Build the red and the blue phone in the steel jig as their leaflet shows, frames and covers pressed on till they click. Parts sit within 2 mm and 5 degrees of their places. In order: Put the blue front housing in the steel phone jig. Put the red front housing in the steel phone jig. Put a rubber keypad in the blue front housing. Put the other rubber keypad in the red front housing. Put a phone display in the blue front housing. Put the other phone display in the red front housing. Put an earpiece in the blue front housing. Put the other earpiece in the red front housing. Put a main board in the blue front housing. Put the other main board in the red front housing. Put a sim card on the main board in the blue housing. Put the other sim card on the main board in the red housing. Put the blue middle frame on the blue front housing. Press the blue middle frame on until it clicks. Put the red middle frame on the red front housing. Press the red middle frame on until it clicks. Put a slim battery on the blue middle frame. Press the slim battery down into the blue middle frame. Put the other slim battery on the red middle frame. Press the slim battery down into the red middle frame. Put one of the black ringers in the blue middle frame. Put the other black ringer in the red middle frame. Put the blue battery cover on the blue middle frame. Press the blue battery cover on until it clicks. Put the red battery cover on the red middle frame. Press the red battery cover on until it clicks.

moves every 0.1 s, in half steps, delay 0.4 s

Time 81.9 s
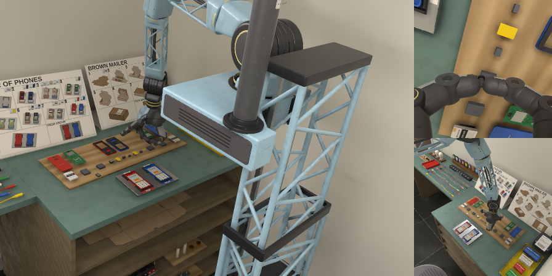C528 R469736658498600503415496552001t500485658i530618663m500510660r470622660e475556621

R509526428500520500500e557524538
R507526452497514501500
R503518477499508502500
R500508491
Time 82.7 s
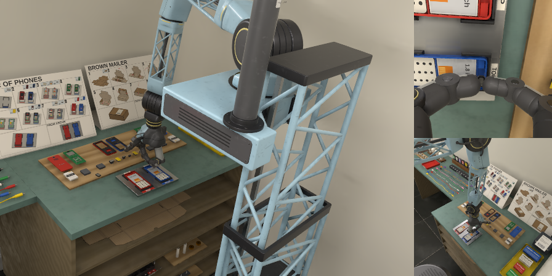C528 R472742632497600504431495572001t500485658i530618663m500510660r470622660e492558632

R501510503
R501518503500498500500
R500518500
R498510499
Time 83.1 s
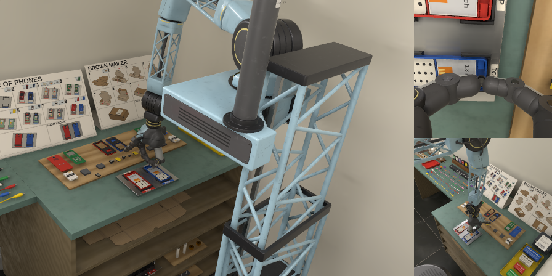C528 R472742632498600503431496572001t500485658i530618663m500510660r470622660e490558631

R500504500
R500502500
R499502502
hold
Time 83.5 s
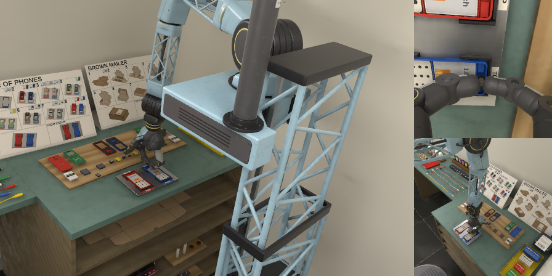C528 R472745632498600503430496572001t500485658i530618663m500510660r470622660e489561631

R500500500
hold
Ri500502498m500499500r500499500
Rt500501500i500501499r500499500
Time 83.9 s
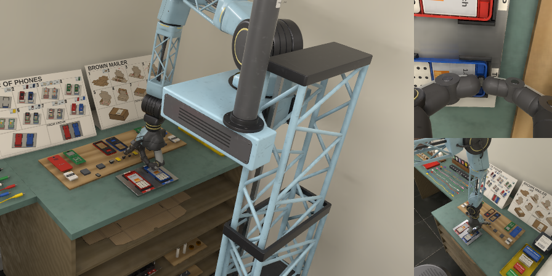C528 R472745632498600503430496572001t500485659i530618663m500509660r470622660e489561631

Rt500499500i500501500m500501500r500501500
Rr500499501
Rt500498500m500502500r500498502
Rt500498500i500501500m500502500r500499501
Rt500498500i500498502m500503500
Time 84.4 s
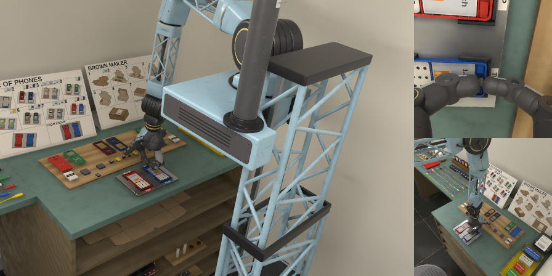C528 R472745632498600503430496572001t500485659i530616664m500509660r470620661e489561631

Rt500499500i500499501r500501499
Ri500502498m500503500r500503498
Rt500501499i500506495r500504497
Rr500504497
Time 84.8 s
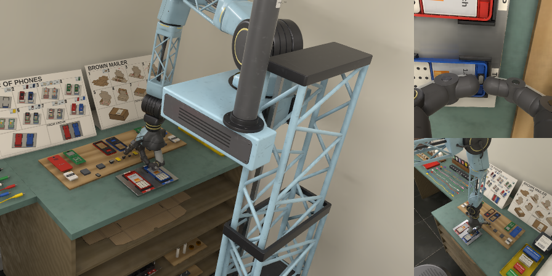C528 R472745632498600503430496572005t500483659i530619662m500511660r470620661e489561631

Ri500505496r500502498
Ri500504496
hold
hold
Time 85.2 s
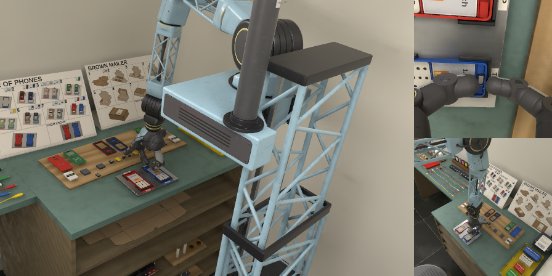C528 R472745632498600503430496572008t500483658i530619662m500514660r470623658e489561631

R500488500t500499500m500501500
R497476501
R486460506
R474454511
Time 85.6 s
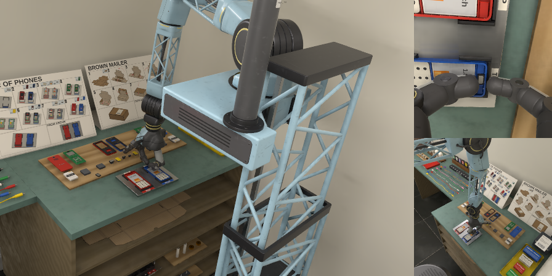C528 R472745632498600503430496572008t500483658i530623658m500514660r470624657e489561631

R455460522
R442472527502498501500
R429482534
R418496539e390516415
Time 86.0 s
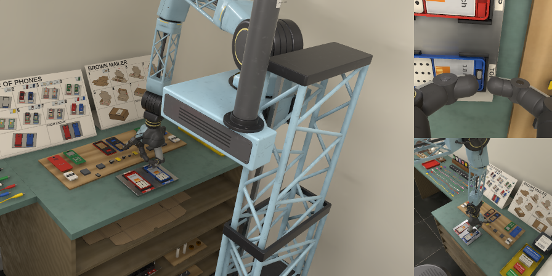C528 R471739633497600504430496572010t500482658i530624657m500515660r470624657e485554628

R410512540e399538420
R429528529501498498500
R458532521
R484524510
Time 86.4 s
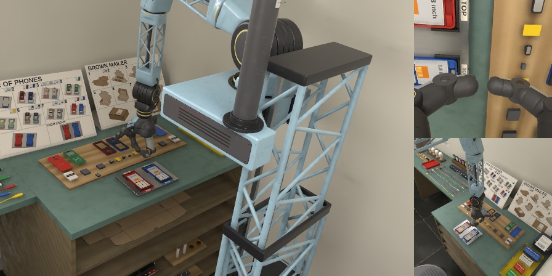C528 R458734639497600504430495571010t500482658i530624657m500515660r470624657e465552613

R496508504
hold
hold
R500516500501500503500
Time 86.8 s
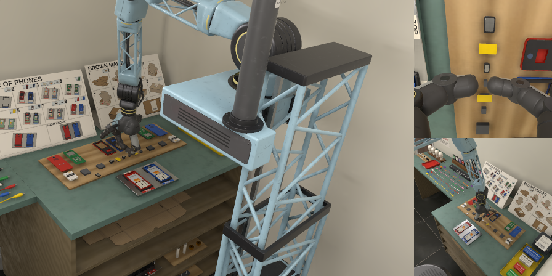C528 R445739645498600504429496570010t500482658i530624657m500515660r470624657e454561604

R498530499501498503500
R500532500
R498522499
R498512499
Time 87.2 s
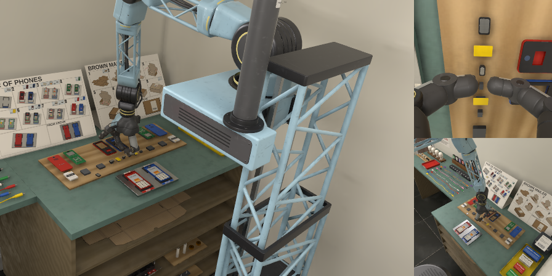C528 R445740645497600504429495570010t500482658i530624657m500515660r470624657e455562606

R500506500
hold
hold
hold
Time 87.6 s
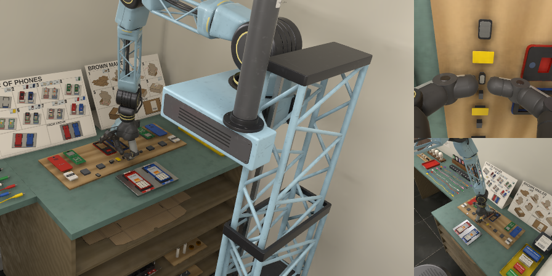C528 R444745645496600505429494570010t500482658i530624657m500515660r470624657e456567607

Rt500502500m500498500
R502502501t500505500m500495500
Rt500505500m500495500
Rt500505500m500495500
Rt500504500m500495500
Rt500500499i500499501m500498499r500499501
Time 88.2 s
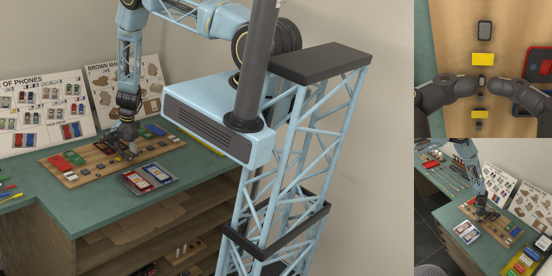C528 R444746645496600505429494570008t500483658i530624657m500514660r470624657e457567607

Ri500497503r500497503
Ri500496504r500495504
Ri500495504r500496503
hold
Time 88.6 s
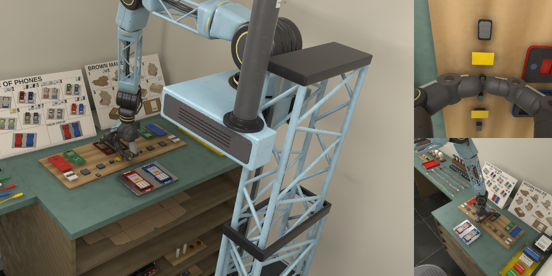C528 R444746645496600505429494570001t500487659i530624657m500511661r470624657e457567607

Ri500499500m500499499r500498501
Ri500499501
hold
R500498500
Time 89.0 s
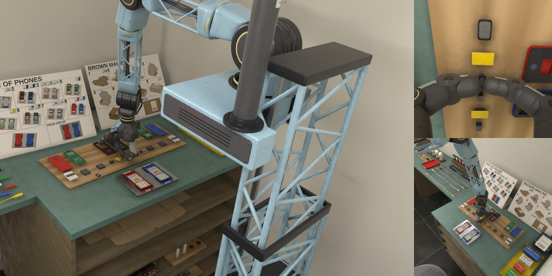C528 R444746645496600505429494570001t500486658i530620661m500510660r470620661e457567607

R500486500
R502472496
R506460483500502500500
R514456464
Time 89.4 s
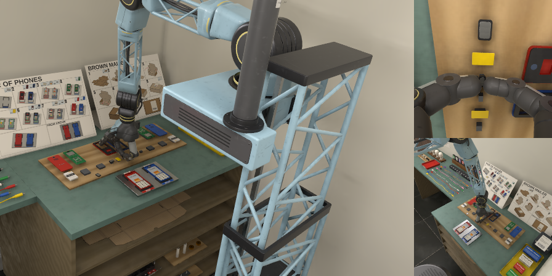C528 R444746645496600505429494570001t500486658i530619662m500510660r470618662e457567607

R525464434498502499500
R534476410498504499500
R540496399
R538514403500504500500
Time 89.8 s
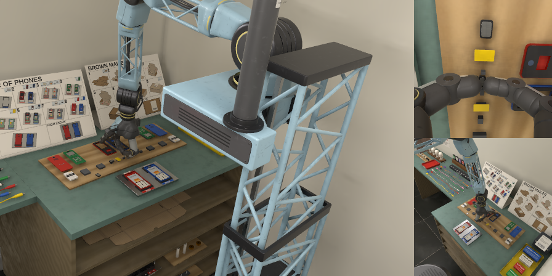C528 R445740643496600505429494570001t500486658i530618663m500510660r470618662e458559608

R527528424e557532551
R516532450498502499500e536538534
R508522475498502499500e513526513
hold
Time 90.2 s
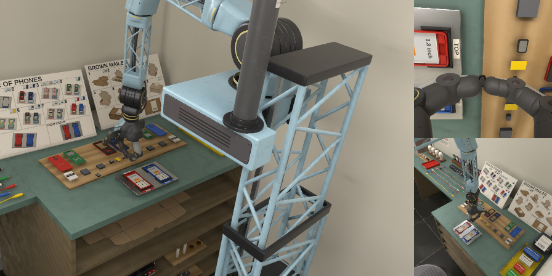C528 R452737625496600505431494572001t500486658i530618663m500510660r470618662e470553618

R500500500
hold
R500502500
R500510500502500501500
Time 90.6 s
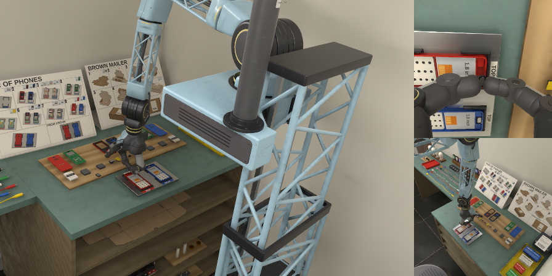C528 R455742616497600505432494573001t500486658i530618663m500510660r470618662e475559622

R500518500503502504500
R502518501
R502510501
R498504499
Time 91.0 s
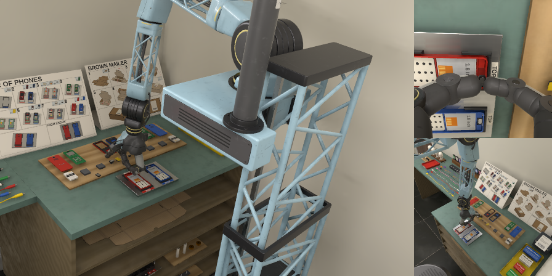C528 R455742616497600505432494573001t500486658i530618663m500510660r470618662e475559622

hold
R500502500
hold
hold
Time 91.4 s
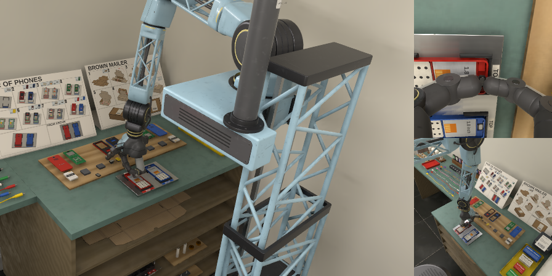C528 R456745616495600506433493574001t500486658i530618663m500510660r470618662e478563625

hold
hold
Rm500499500
Rt500499500m500501500
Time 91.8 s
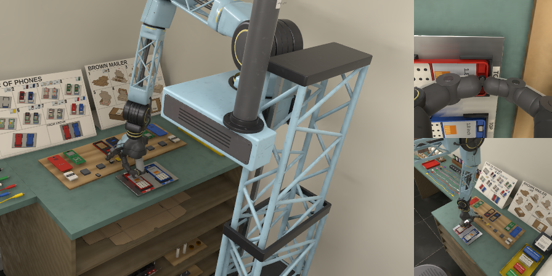C528 R456745616495600506433493574001t500486658i530618663m500510660r470618662e478563625

hold
Rt500498500m500502500
Rt500498500i500502498m500503500r500502498
Rt500499500
hold
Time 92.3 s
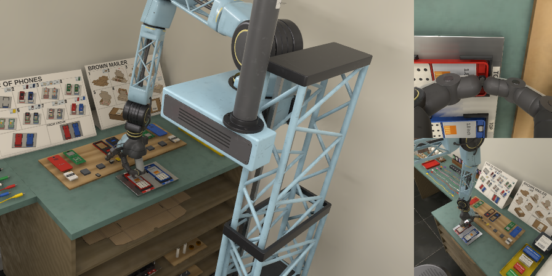C528 R456745616495600506433492574002t500485658i530618663m500511660r470618662e478563625

Ri500503498m500501500r500503498
Ri500504497
Ri500503497r500503499
Ri500502498r500503498
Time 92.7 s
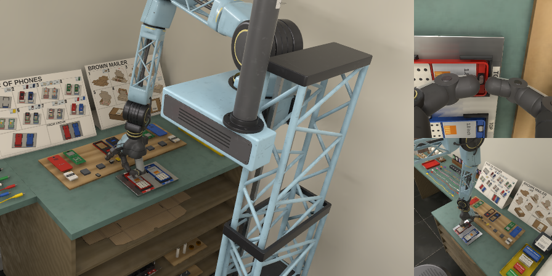C528 R456745616495600506433493574006t500484658i530619661m500514660r470619660e478563625

Ri500503498
R500496500i500503497
R500490500i500503497
R502492501499500497500
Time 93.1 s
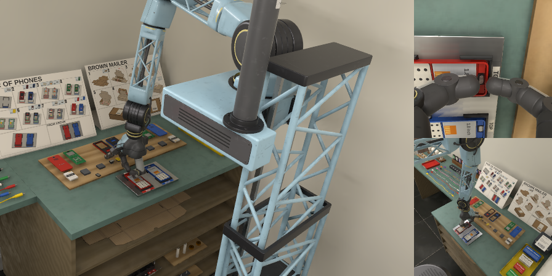C528 R456745616495600506433493574007t500484658i530621661m500514660r470623658e478563625

R500498504494500495500e457488469
R491500509492500494500e435488451
R489502512492500494500
R490502511493500492500
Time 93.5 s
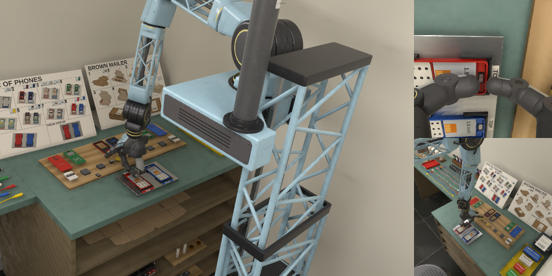C528 R456744616496600506433493574007t500484658i530624657m500514660r470624657e477561624

R490500511495500493500
R490502506
R499508502
R504510502
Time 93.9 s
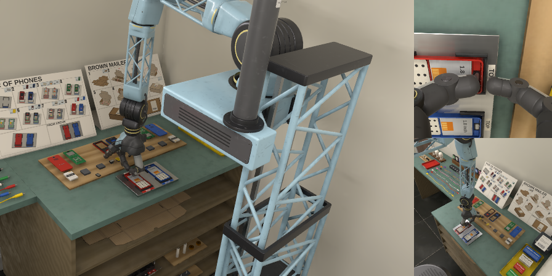C528 R454745618500600500432501574007t500484658i530624657m500514660r470624657e461560611

R500506500
Rt500499501
hold
R500504500t500499502
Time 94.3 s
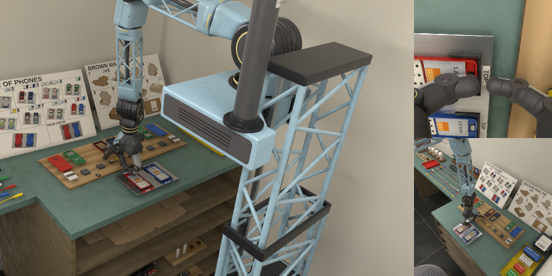C528 R453746618502600498433503574006t500484657i530624657m500514660r470624657e455562605

hold
Rt500498502
Rt500498503
R500502500
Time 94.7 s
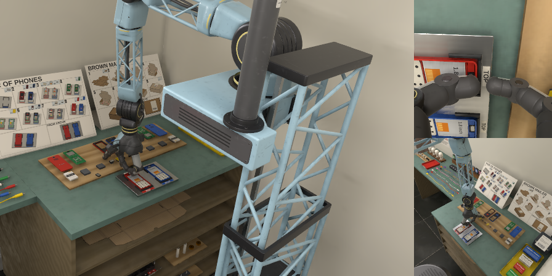C528 R453746618502600499432503574006t500484657i530624657m500514660r470624657e455562605

hold
R498502499t500498503
R496502498t500497503
R495502497
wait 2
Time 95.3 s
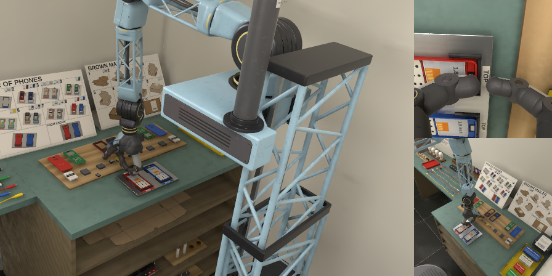C528 R453746618502600499432503574006t500484657i530624657m500514660r470624657e455562605

hold
R500494500
R501488498
R510486489t500499501
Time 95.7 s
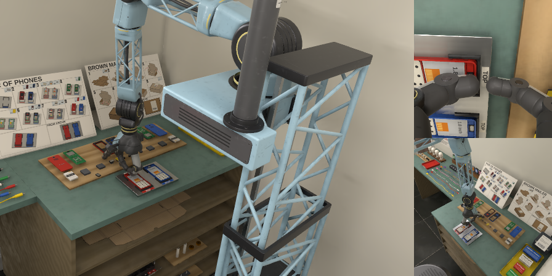C528 R453745618502600499432503574007t500484658i530624657m500514660r470624657e454562604

R520488479t500501499
R517494484t500501498
R507498495
Rt500501499
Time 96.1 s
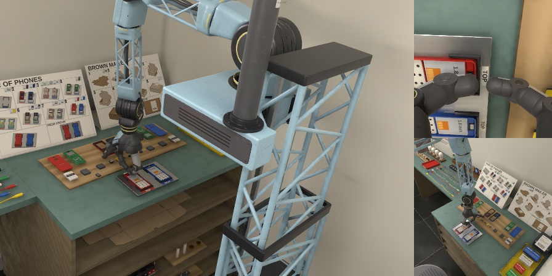C528 R453744618502600499432502574009t500482660i530624657m500514660r470624657e455559605

hold
R500498500t500499500m500502500
R502488501t500495500m500506500
R501478503500502500500t500492500m500509500
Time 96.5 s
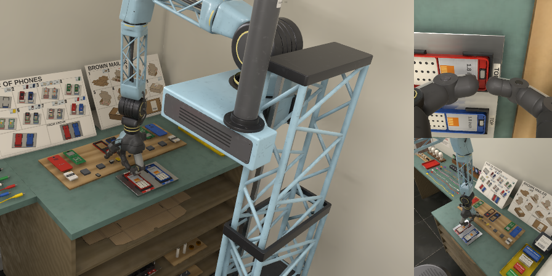C528 R455743615502600499432502574008t500483658i530624657m500514660r470624657e459558609

R502472523500512500500t500489500m500511500
R503472547502524501500t500488500m500511500
R503476573502538501500t500490500m500509500
R504480594502548501500
